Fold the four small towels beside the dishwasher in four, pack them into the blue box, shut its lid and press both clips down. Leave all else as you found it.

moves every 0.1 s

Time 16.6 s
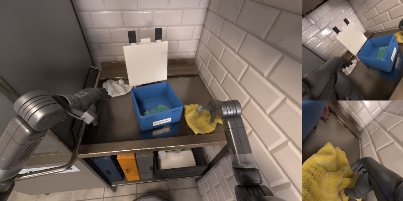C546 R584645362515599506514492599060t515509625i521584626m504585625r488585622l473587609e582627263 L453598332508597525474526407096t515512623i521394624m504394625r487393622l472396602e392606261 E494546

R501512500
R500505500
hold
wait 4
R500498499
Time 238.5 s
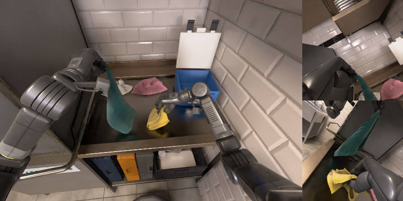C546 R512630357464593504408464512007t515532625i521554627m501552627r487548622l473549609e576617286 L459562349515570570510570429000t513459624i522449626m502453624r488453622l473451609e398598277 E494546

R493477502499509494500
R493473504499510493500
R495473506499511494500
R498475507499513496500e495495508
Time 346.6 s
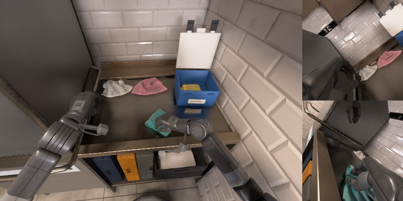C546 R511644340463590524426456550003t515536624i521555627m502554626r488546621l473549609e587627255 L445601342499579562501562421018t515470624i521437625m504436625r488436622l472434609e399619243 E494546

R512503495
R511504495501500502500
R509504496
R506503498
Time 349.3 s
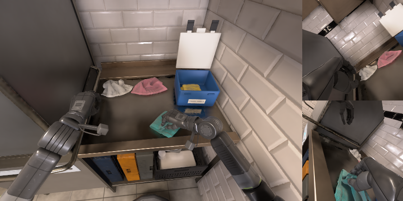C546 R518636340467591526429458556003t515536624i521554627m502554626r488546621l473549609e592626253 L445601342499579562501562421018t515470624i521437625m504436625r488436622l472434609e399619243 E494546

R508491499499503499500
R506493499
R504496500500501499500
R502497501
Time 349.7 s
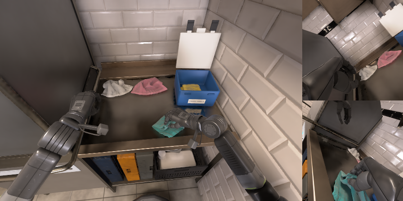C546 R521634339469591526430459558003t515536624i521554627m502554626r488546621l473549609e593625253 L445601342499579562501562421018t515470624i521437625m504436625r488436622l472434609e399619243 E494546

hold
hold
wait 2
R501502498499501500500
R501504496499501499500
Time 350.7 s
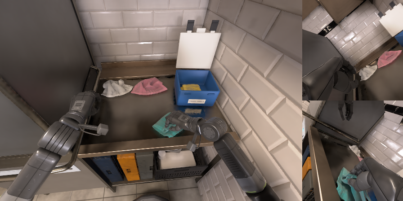C546 R522637337473593524430464562003t515536624i521554627m502554626r488545621l473549609e593626251 L445601342499579562501562421018t515470624i521437625m504436625r488436622l472434609e399619243 E494546

R501509496498502498500e495504495
R500510497498502498500e494504495
R500510498498502498500e495502497
R500509498498502498500e496501498
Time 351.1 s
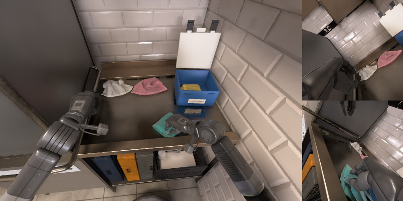C546 R523641336477595522431468565003t515536624i521554627m502554626r488545621l473549609e591627249 L445601342499579562501562421018t515470624i521437625m504436625r488436622l472434609e399619244 E494546

R500507499498501498500e497502498
R500505500
R500502500
hold
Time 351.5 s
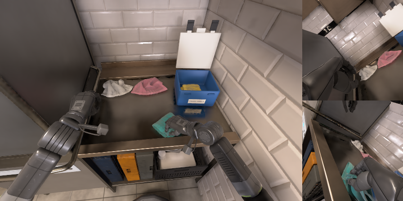C546 R523644335479596520431471566003t515536624i521554627m502554626r488545621l473549609e590627248 L445601342499579562501562421018t515470624i521437625m504436625r488436622l472434609e399619243 E494546

R500499500500501500500
hold
hold
Rt505537482i498475489m503487494
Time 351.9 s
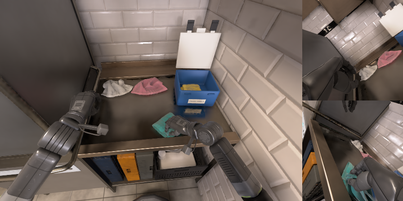C546 R523644335479596520432471567003t515536624i521554627m502554626r488545621l473549609e590627248 L445601342499579562501562421018t515470624i521437625m504436625r488436622l472434609e399619244 E494546

Rt503528488i499483493m502492496r499503500l499504500
Rt501509496i500499498m502503498r499510501l499510501
R500500500t500495500i500510500m501510499r500514501l499516500
Rt500493500i499510499m501509499r500517500l500512500
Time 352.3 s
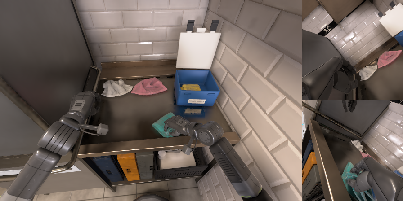C546 R523644335479596520432471567011t515534624i521560626m504561626r488556622l472561610e590627248 L445601342499579562501562421018t515470624i521437625m504436625r488436622l472434609e399619244 E494546

Rt499492500i499509498m501507499
Rt499494500i500505499m500503500r500506500l501504500
Rt500499500i500501500m500501500
Rm500499500
Rt500505500i500499500r500496500l500497500
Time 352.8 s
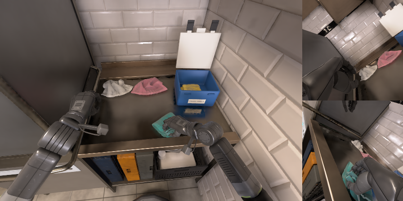C546 R523644335479596520432471567022t515528624i521565626m504565625r488565622l473566610e590627248 L445601342499579562501562421018t515470624i521437625m504436625r488436622l472434609e399619243 E494546

Rt501510498i500497499m500498499
Rt501511497i500496498m500498499r500496500
Rt500506498i500498499l500498500
Rt500501500m500499500
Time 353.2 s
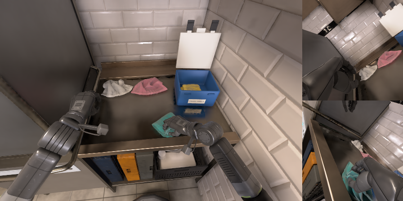C546 R523644335479596520432471567011t515537622i521563624m504564624r488561622l473563610e590627248 L445601342499579562501562421018t515470624i521437625m504436625r488436622l472434609e399619243 E494546

Rt500498501i500501501r500499500
hold
Rt500498500
Rt500499500r500499500l500499500
R500499500t500499501
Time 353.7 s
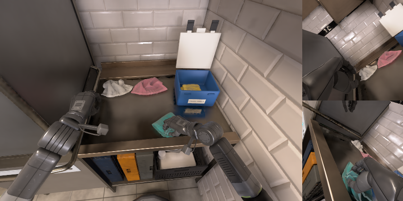C546 R523644335479596520432471567014t515534623i521564625m504563625r488560622l473562610e590627248 L445601342499579562501562421018t515470624i521437625m504436625r488436622l472434609e399619244 E494546

R502495499t500499501i500501500
R504490499
R505486500498500498500
R503483501497500496500
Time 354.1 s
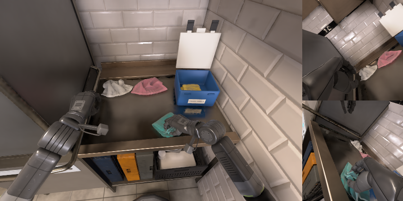C546 R524640335480596519431472567016t515533624i521565625m504563625r488559622l473561610e591627250 L445601342499579562501562421018t515470624i521437625m504436625r488436622l472434609e399619244 E494546

R500483505496500495500
R497485509494500495500
R495490514493500494500m500500501
R494495517493500493500t500496500m500501501r500506500l500506500
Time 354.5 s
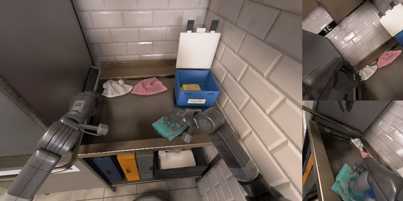C546 R523635338488599511429483569016t515533624i521565625m504563625r488559622l473561610e589625262 L445601342499579562501562421018t515470624i521437625m504436625r488436622l472434609e399619244 E494546

R494498519493500493500
R494499520493500493500m500501500
R494499521493501493500
R494499521494501493500
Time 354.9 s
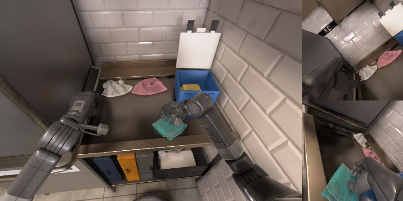C546 R521634346499600500429499570020t515529624i521565625m504564625r488565622l473567610e583621276 L445601342499579562501562421018t515470624i521437625m504436625r488436622l472434609e399619243 E494546

R494499520494500493500
R494500519494500493500
R495499515495501495500
R497499509497501497500
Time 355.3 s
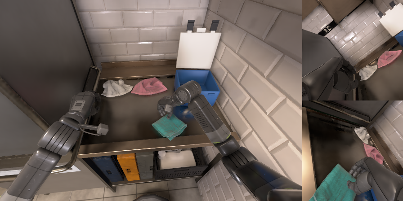C546 R519634354508599491430512570020t515529624i521565625m504564625r488565622l473567610e576616287 L445601341499579562501562421018t515470624i521437625m504436625r488436622l472434609e399619243 E494546

R500499504499500498500
hold
hold
hold
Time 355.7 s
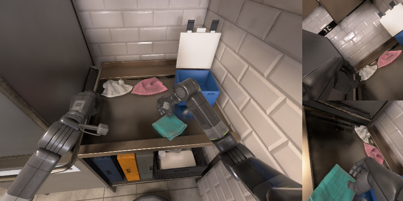C546 R519634355510599490430514570020t515529624i521565625m504564625r488565622l473567610e575615289 L445601342499579562501562421018t515470624i521437625m504436625r488436622l472434609e399619243 E494546

R500499499
hold
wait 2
R499502499499501500500t500494500i500505500m500506500r500505500l500505500
R498505500499502499500t500491500i500509500m500509500r500509500l500509500
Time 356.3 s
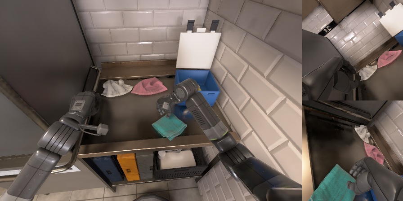C546 R518635355510599489431515571026t515527624i521567625m504567625r488568622l473570610e575615289 L445601342499579562501562421018t515470624i521437625m504436625r488436622l472434609e399619243 E494546

R497507501498503498500i500508500
R495508501498503498500
R495509501498503498500
R496509502498503498500
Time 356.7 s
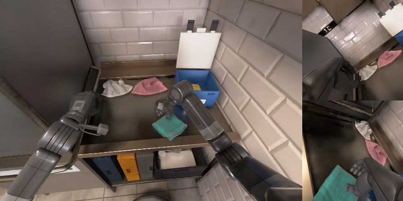C546 R517639356513598485435520573038t515521624i521573625m504573625r488574622l473576610e572616290 L445601342499579562501562421018t515470624i521437625m504436625r488436622l472434609e399619243 E494546

R496510502498503498500
R497509501498503498500
R498509500
R499510500499501500500
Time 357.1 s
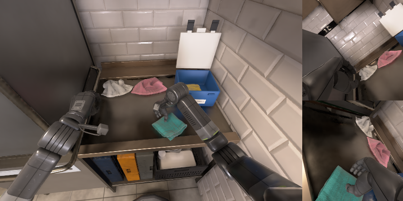C546 R515644356515597482438523575038t515520624i521573625m504573625r488574622l473576610e570616290 L445601341499579562501562421018t515470624i521437625m504436625r488436622l472434609e399619243 E494546

R500511500500501500500
R500510499
R500507499500500500500
R500505499
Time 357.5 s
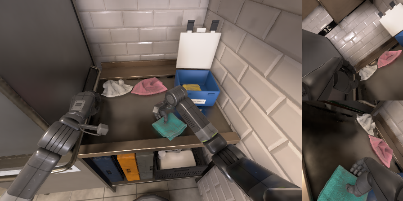C546 R515648356515597482438523575038t515520624i521573625m504573625r488574622l473576610e569617289 L445601342499579562501562421018t515470624i521437625m504436625r488436622l472434609e399619243 E494546

hold
hold
hold
R501500499499500499500t500505500i500496500m500495500r500495500l500497500
R502500498498500498500
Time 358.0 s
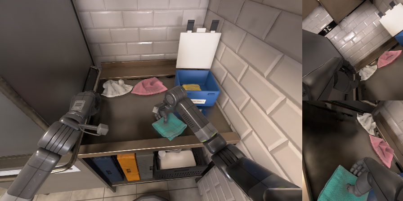C546 R515648356516597481438525575035t515522624i521571625m504571626r488572622l473575610e569617289 L445601342499579562501562421018t515470624i521437625m504436625r488436622l472434609e399619243 E494546

R502500498497500498500t500505500i500496500m500495500r500495500
R501500498497500497500t500505500i500496500m500495500r500495500l500497500
R501500499496500497500i500496500m500495500r500495500l500496500
R502500499495500497500t500504500i500496500m500495500r500495500
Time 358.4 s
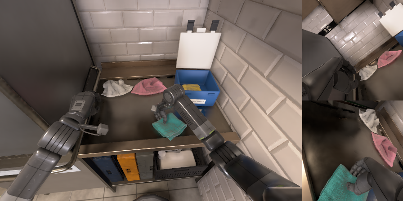C546 R516648356520595475440531573025t515526625i521566625m504565626r488565622l473571610e568616291 L445601342499579562501562421018t515470624i521437625m504436625r488436622l472434609e399619243 E494546

R501500499495500496500t500505500i500496500m500494500r500495500l500496500
R501500499495500495500t500505500i500496500m500495500r500495500l499495500e497493509
R501500499496500496500t500505500i500496501m500494500r500495500l499495500
R502500498497500498500t500506499i500496500m500494499r500495500l500494500e503494506
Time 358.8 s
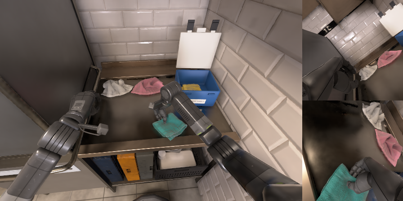C546 R516648355525592469442540571016t515529625i521562626m504559626r488559622l472565610e566613295 L445601341499579562501562421018t515470624i521437625m504436625r488436622l472434609e399619243 E494546

Rt500507499i500495500m500494499r500495500l500494500e504495503
R502500499i500494500m500494500r500495500l500493500
Rt500506500i500494500m500495500r500495500l500494499
Rt500502500i500493500m500494500r500495500l500493499
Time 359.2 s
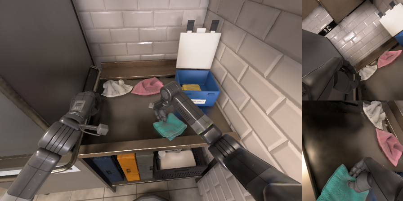C546 R516649355526591468442541570010t515530625i521557626m504554626r488554622l472557609e567612296 L445601342499579562501562421018t515470624i521437625m504436625r488436622l472434609e399619243 E494546

Ri500492499m500493499r500495500l500494500
Ri500491499m500492499r500494500l500495500
Rt500507498m500496498l500495500
Rt502522494i499490496m501494497
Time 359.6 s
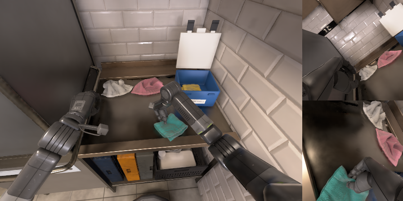C546 R516649355526591468442541570009t515527626i521551626m504550626r488548622l472551609e567612296 L445601342499579562501562421018t515470624i521437625m504436625r488436622l472434609e399619243 E494546

Rt504537487i498484493m501491495
Rt505545479i498479489m501488493
Rt505543480i497479490
hold
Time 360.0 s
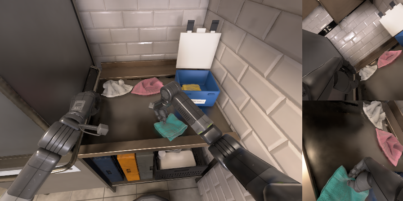C546 R516649355526591468442541570005t515532625i522552626m507551627r488547622l472549609e567612296 L445601342499579562501562421018t515470624i521437625m504436625r488436622l472434609e399619243 E494546

hold
R500495500502500501500
R499490501504500503500t504542480
R498486503505500504500
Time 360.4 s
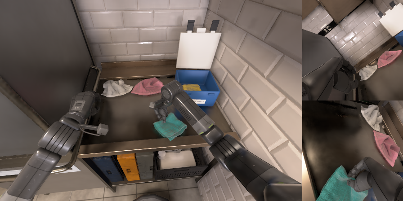C546 R516646355523593472441537572005t516532625i522552626m508551627r488547622l472549609e568612295 L445601342499579562501562421018t515470624i521437625m504436625r488436622l472434609e399619243 E494546

R498483504506501505500
R498482505506502505500i496477489
R498482505505503504500
R497482506505504504500m497486492
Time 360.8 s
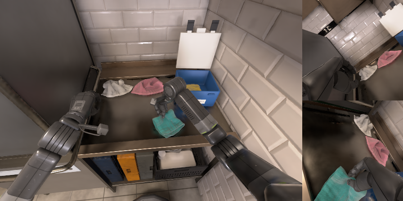C546 R514639358516596479441526577005t516533625i522553626m508552627r488548622l472549609e569612295 L445601342499579562501562421018t515470624i521437625m504436625r488436622l472434609e399619243 E494546

R497482507505505504500
R497483507505505503500
R497483507505504503500
R497483506506504504500
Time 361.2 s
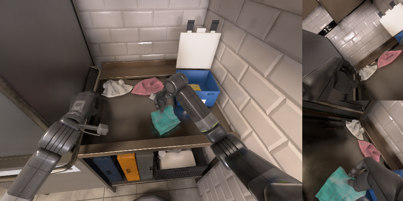C546 R513632362510599486446517582005t516533625i523553627m509552627r488548622l472549609e569611296 L445601341499579562501562421018t515470624i521437625m504436625r488436622l472434609e399619243 E494546

R498483506505504504500
R499487504504503503500
R499491503503502502500
R500495501
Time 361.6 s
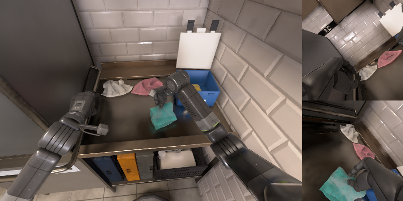C546 R512627364505599491449511585005t516533625i523553627m509553627r488548622l472549609e568611296 L445601342499579562501562421018t515470624i521437625m504436625r488436622l472434609e399619243 E494546

hold
R500499499m496485492
hold
hold
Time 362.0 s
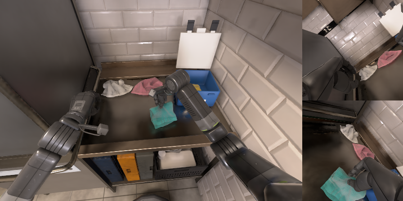C546 R511627364505599491449511585005t515534625i522553627m505553627r488548622l472549609e568611296 L445601341499579562501562421018t515470624i521437625m504436625r488436622l472434609e399619243 E494546

hold
Rm500484492
R501497500
R504490502501503500500
R507482506502505501500
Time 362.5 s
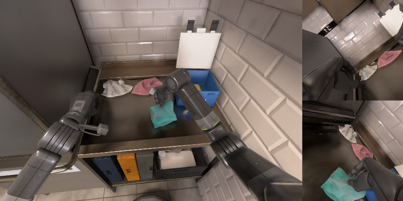C546 R512624365505600492451510587005t515533625i522553627m506553628r488548622l472549609e568610297 L445601341499579562501562421018t515470624i521437625m504436625r488436622l472434609e399619243 E494546

R510475509503507501500
R513469511504508502500
R513467511504508502500
R514467511503509501500
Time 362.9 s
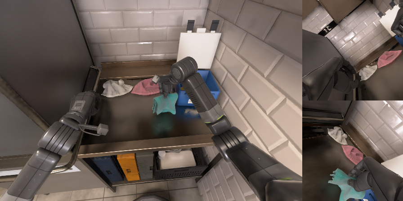C546 R517612370501600497461504592005t514534625i522553627m506553628r488548622l472549609e569606300 L445601341499579562501562421018t515470624i521437625m504436625r488436622l472434609e399619243 E494546

R516469513503509501500
R519472514504508501500
R522476515503507501500
R524480515502507501500
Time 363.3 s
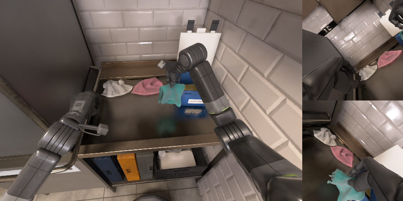C546 R526601377500600501473499596005t514534625i522553627m506553628r487548622l472549609e571600305 L445601341499579562501562421018t515470624i521437625m504436625r488436622l472434609e399619243 E494546

R527481516502507501500
R528482516503506500500
R528482517503506500500
R527483517502506500500
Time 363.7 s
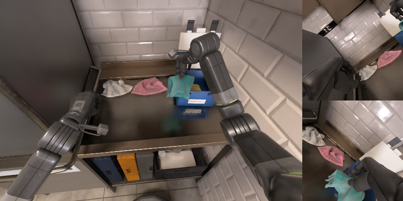C546 R537593385499600504482496598005t513534625i522553627m506554628r487548622l472549609e574595307 L445601341499579562501562421018t515470624i521437625m504436625r488436622l472434609e399619243 E494546

R528483517502506500500
R528485516502506500500
R529489515502506500500
R531493515502506500500
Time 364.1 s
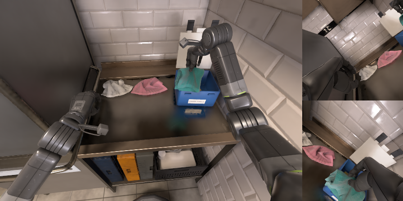C546 R550588393500600506491494599005t513534625i522553626m506554628r487548622l472549609e578589309 L445601341499579562501562421018t515470624i521437625m504436625r488436622l472434609e399619243 E494546

R532498515501506500500
R533501514500506500500
R533502514500505500500
R531502513501505500500
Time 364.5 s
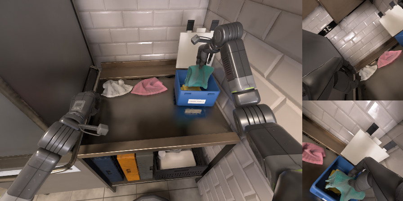C546 R564589400500600506499494600005t512534625i522553626m506554628r487548623l472549609e581586310 L445601341499579562501562421018t515470624i521437625m504436625r488436622l472434609e399619243 E494546

R525501510501504500500
R516500506501503500500
R507499502
hold
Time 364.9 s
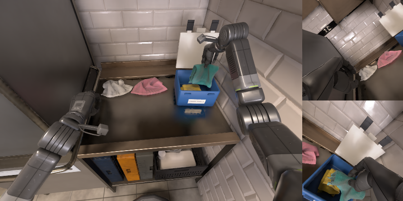C546 R570589403500600507503493600005t512534625i522553626m506554628r487548623l472549609e583584310 L445601341499579562501562421018t515470624i521437625m504436625r488436622l472434609e399619243 E494546

hold
hold
R500499499
hold
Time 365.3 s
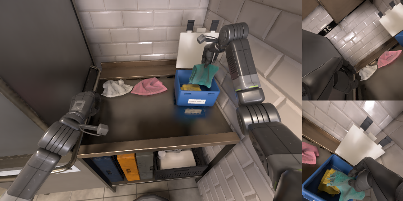C546 R570590403500600507503493600005t512534625i522553626m506554628r487548623l472549609e583584310 L445601341499579562501562421018t515470624i521437625m504436625r488436622l472434609e399619243 E494546

hold
hold
hold
hold
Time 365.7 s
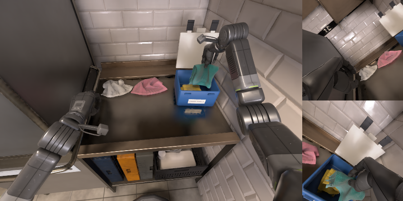C546 R570590403500600507503493600005t512534625i522553626m506554628r487548623l472549609e583584310 L445601341499579562501562421018t515470624i521437625m504436625r488436622l472434609e399619243 E494546

hold
hold
hold
hold
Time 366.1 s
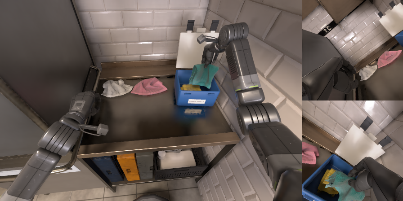C546 R570590403500600507503493600005t512534625i522553626m506554628r487548623l472549609e583584310 L445601341499579562501562421018t515470624i521437625m504436625r488436622l472434609e399619243 E494546

hold
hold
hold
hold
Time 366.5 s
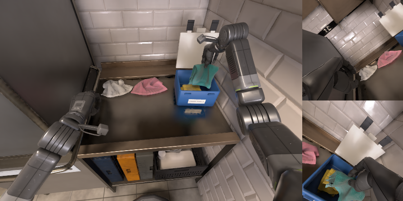C546 R570590403500600507503493600005t512534625i522553626m506554628r487548623l472549609e583584310 L445601341499579562501562421018t515470624i521437625m504436625r488436622l472434609e399619243 E494546

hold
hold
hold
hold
